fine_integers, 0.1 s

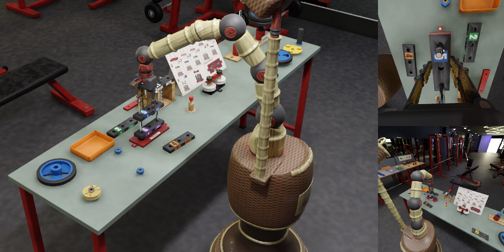R 569 196 154, -1 0 -100, 100 -6 -1, 49. Base. Camera -687 1802 1463, 44 -69 -57, -84 -54 1
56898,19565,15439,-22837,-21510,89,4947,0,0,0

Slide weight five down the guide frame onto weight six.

56855,19558,11250,-22675,-21357,466,3859,-1,4,0
